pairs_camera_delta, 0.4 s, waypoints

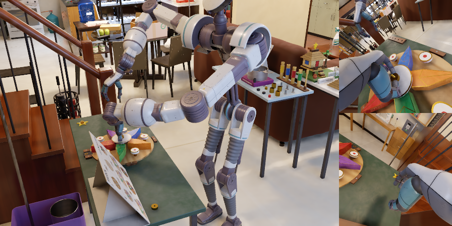R -369 -103 2213, 3 90 43, -93 18 -31, 54, tips 22 21 153, 30 95 155, 5 96 155. L -280 142 1930, 4 89 44, 14 44 -89, 11, tips 24 -35 133, 27 -78 135, 8 -56 79. Camera 1819, -3 -90 -43

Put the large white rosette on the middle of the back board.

R: position x=+0 y=+0 z=+0 grip=+1 thumb thumb_x=+0 thumb_y=+0 thumb_z=+0 index index_x=+0 index_y=+0 index_z=+0 middle middle_x=+0 middle_y=+0 middle_z=+0 | L: position x=+0 y=+7 z=+3 rotation rx=-0.1 ry=-0.1 rz=+0.1 grip=-11 thumb thumb_x=+0 thumb_y=-6 thumb_z=-2 index index_x=+1 index_y=+9 index_z=-5 middle middle_x=+0 middle_y=+1 middle_z=+1
